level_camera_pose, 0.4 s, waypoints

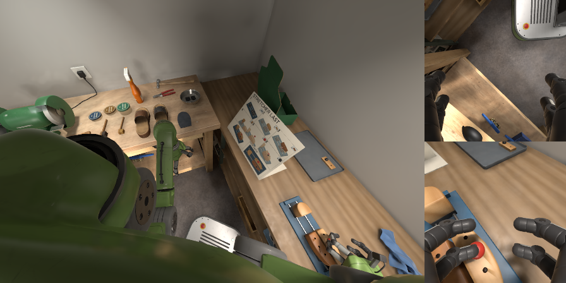R 521 693 -6, 23 64 73, 95 0 -30, 43, tips 18 -30 131, 18 29 131, -18 29 130, -18 -29 130. L -159 668 336, 7 100 2, -45 5 -89, 126, tips 18 74 147, 18 -74 147, -18 -74 147, -18 74 147. Base. Camera 1588, 0 83 56, 100 0 0
R630673249523564573595500470043t500500500i500500500m500500500r500500500 L460667334507600502455505411126t500500500i500500500m500500500r500500500 B500500500

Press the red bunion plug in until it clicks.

R630677249523564573595500470043r500500501
